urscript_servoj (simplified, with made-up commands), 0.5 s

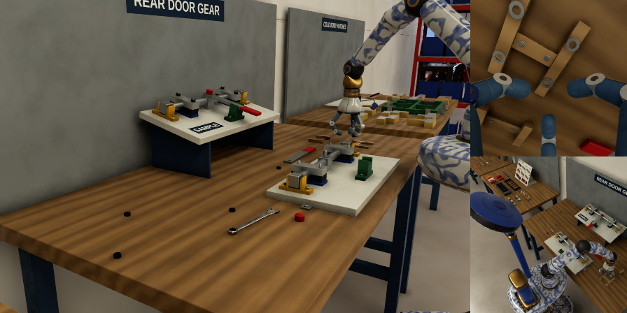R joints 27 43 1 95 -1 42 -114, 514 -217 42, 1 0 -100, 1 100 0, 44, tips 0 -30 133, 26 15 133, -26 15 133. Torso joints 578. Base. Camera 87 1317 376, 50 -82 -26, -85 -52 0
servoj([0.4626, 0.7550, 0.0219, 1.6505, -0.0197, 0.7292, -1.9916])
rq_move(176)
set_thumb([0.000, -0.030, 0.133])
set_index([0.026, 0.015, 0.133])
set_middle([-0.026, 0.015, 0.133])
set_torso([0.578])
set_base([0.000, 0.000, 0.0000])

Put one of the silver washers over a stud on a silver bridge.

servoj([0.4612, 0.7780, 0.0223, 1.6460, -0.0212, 0.7098, -1.9880])
rq_move(218)
set_thumb([0.000, -0.018, 0.131])
set_index([0.014, 0.008, 0.130])
set_middle([-0.014, 0.008, 0.130])
set_base([0.000, 0.000, 0.0001])
